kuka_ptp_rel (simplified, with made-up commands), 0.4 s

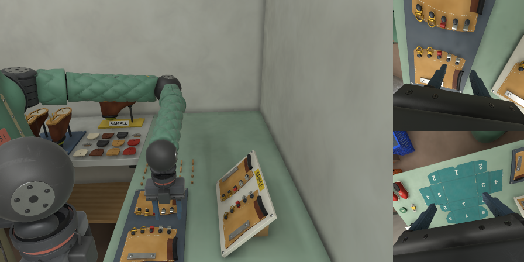R joints 6 105 1 122 106 -87 31, 548 -541 323, 0 0 -100, 0 100 0, 110. L joints 81 23 -93 114 79 -87 1, 614 -79 82, 0 0 -100, 100 1 0, 55. Torso joints 636. Base. Camera 734 -809 707, -3 90 -43, 100 1 -4

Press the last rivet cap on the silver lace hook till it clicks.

R: PTP_REL {A1 -0.19, A2 0.01, A3 0.09, A4 -0.12, A5 0.01, A6 0.04, A7 -0.09}
L: PTP_REL {A1 2.19, A2 4.67, A3 2.58, A4 8.54, A5 3.25, A6 -2.79, A7 3.47}
L: GRIP(94.5)
